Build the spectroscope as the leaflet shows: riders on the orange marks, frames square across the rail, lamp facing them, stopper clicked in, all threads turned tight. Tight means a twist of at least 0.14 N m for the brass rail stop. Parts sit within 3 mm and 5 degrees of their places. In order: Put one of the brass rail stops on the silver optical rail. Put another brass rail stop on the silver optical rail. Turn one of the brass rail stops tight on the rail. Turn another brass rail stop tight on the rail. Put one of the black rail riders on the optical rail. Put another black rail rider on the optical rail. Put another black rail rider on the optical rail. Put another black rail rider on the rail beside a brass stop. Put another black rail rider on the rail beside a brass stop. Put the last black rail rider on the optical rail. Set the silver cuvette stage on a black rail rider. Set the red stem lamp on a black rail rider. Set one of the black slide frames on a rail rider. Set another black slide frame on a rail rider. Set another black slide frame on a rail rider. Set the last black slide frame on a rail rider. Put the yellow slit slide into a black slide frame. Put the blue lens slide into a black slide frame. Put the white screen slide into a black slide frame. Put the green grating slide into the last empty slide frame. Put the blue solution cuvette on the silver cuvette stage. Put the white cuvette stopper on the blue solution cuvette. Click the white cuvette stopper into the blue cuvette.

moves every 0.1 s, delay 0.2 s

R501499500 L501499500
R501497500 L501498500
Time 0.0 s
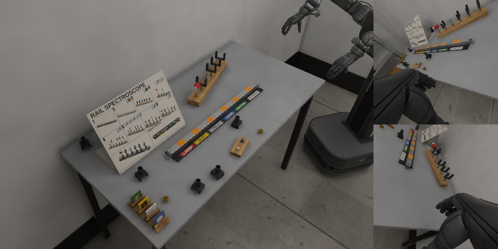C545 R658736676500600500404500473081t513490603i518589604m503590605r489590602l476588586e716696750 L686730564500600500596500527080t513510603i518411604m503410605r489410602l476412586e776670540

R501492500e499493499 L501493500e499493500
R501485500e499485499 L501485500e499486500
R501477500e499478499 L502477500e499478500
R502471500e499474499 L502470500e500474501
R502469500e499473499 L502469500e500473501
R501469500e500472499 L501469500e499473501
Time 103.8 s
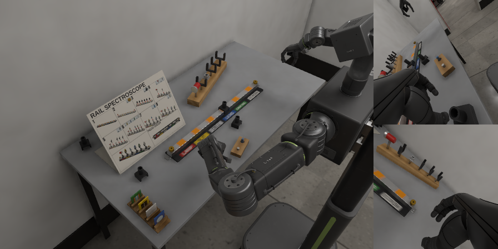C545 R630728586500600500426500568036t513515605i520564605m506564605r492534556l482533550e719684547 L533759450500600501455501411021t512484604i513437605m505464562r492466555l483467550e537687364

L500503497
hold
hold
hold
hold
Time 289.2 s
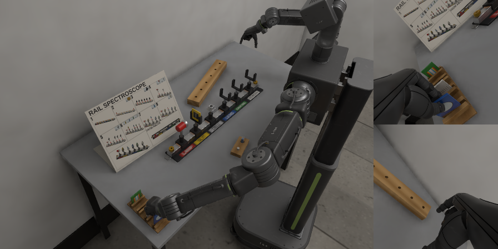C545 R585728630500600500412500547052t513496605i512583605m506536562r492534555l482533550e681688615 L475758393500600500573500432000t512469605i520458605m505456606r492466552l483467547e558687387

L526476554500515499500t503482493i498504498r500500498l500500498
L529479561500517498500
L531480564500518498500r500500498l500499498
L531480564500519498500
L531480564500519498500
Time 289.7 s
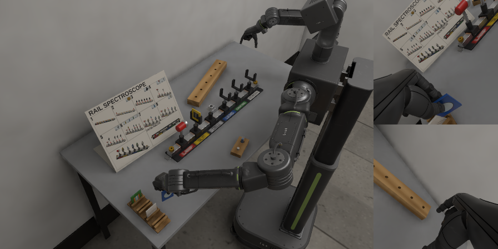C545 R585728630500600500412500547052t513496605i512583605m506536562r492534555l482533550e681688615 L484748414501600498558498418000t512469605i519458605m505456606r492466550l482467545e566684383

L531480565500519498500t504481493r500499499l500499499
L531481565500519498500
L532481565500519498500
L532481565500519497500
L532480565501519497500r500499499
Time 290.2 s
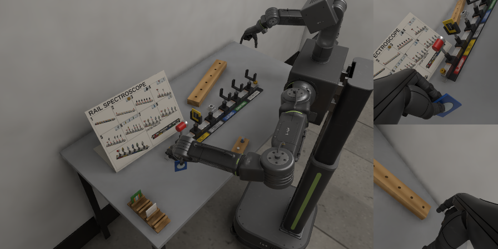C545 R585729630500600500412500547052t513496605i512583605m506536562r492534555l482533550e681688615 L498739444502600496531495405000t512469605i519458605m505456606r492466548l482465543e565683384

L531481565501519497500
L531481564501519497500
L531481564500519497500
Re500500501 L532480564500519497500e462503528
L531480564501519498500e458501533
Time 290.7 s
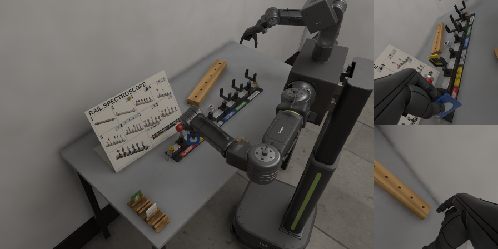C545 R585729630500600500412500547052t513496605i512583605m506536562r492534555l482533550e681688615 L511730471505600494504494400000t512469605i519458605m505456606r492465547l482465543e554685390

L531480563501519498500e458498538
L530483561501518498500e459498542
L529486558500517497500e461499545
L528490557501516497500e464499549
L528495558501516497500e466500553
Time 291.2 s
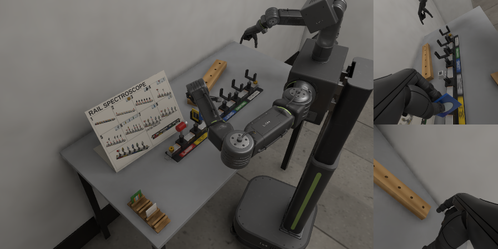C545 R585729630500600500412500547052t513496605i512583605m506536562r492534555l482533550e681688615 L523723498506600493477494403000t512469605i519458606m505456606r492465547l482465543e536684406

L530499560501517498500e468500559
L531502562501518498500e471502566
L532503564501519497500e475503571
L531503565501519497500
L531504565502519497500
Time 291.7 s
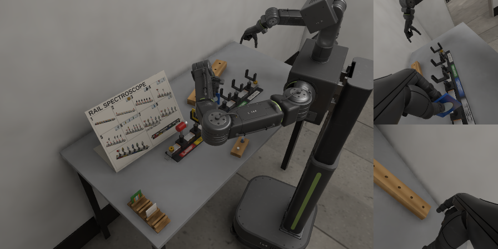C545 R585729630500600500412500547052t513496605i512583605m506536562r492534555l482533550e682688615 L534723521508599491455496411000t512468605i519458606m505456606r492465547l482465543e523684432

L531505563502518497500
L527509553502515498500
L519516538501511498500
L511517521e503509527
L505512508e502506512
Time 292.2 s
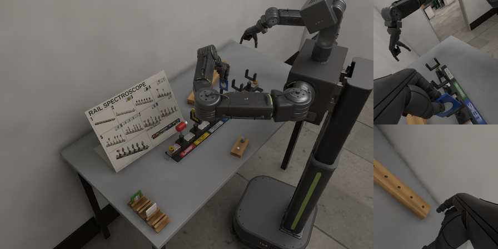C545 R585729631500600499412500547052t513496605i512583605m506536562r492534555l482533550e682689615 L546726546510599490434498425000t512468605i519457606m505456606r492465547l482465543e520688461

Le501502504
hold
L500500499501500501500
L500500499
hold
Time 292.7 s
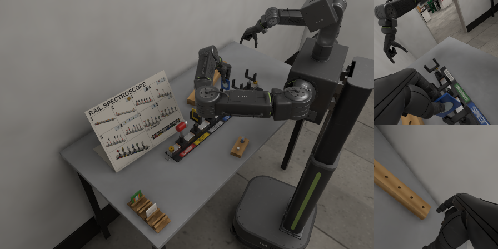C545 R585729630500600500412500547052t513496605i512583605m506536562r492534555l482533550e682687615 L547729549510599490433499426000t512468605i519457606m505456606r492465547l482465543e520690464

hold
L500499497500497497500
L500500496500495495500
L500502496500495495500
L501504497
L500505499
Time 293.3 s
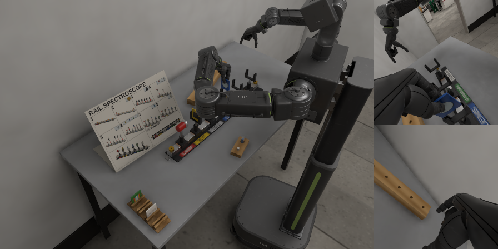C545 R585729631500600499412500547052t513496605i512583605m506536562r492534555l482533550e682687615 L547730549513599491435501424000t512468605i519457606m505456606r492465547l482465543e520691462

L499505500
L499504500501500501500
L501504499502500502500
L502504497503500503500
L503504496504500503500
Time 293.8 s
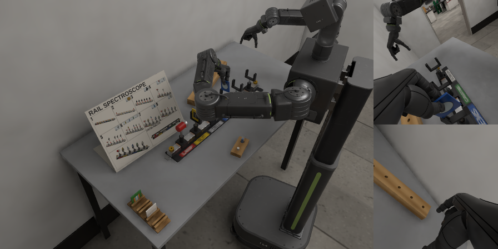C545 R585729631500600499412500547052t513496605i512583605m506536562r492534555l482533550e682687615 L547732549514599491437502423000t512468605i519457606m505456606r492465547l482465543e520692462

L503503496504500504500
L503503496504500504500
L503504496503500504500
L503504496503500503500e499497496
L503505497503500503500e499498496
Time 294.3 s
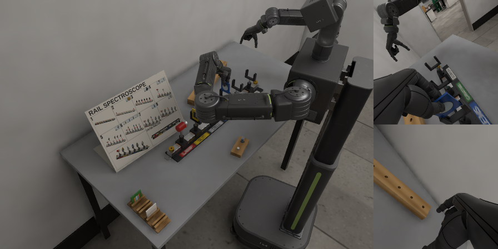C545 R585729631500600499412500547052t513496605i512583605m506536562r492534555l482533550e682687615 L548733548509600496436503423000t512468605i519457606m505456606r492465547l482465543e520693459

L502504497503500503500
L502505497
L501505498
L501506498
L500506498
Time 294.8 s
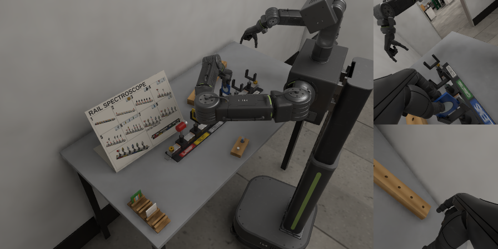C545 R585729631500600499412500547052t513496605i512583605m506536562r492534555l482533550e682689615 L548736547505600500436503423000t512468605i519457606m505456606r492465547l482465543e520692457

L501506498
L500506499
L501506499
L500506499
L501506498
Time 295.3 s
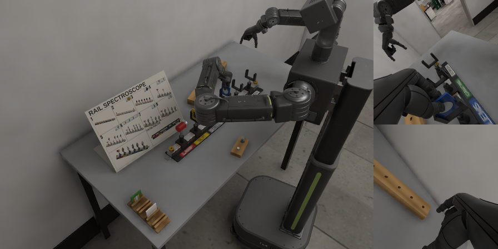C545 R585729631500600499412500547052t513496605i512583605m506536562r492534555l482533550e682689615 L548739547505600500436503423000t512468605i519457606m505456606r492465547l482465543e520694457

L501506498
L501504498
hold
L500500499
hold
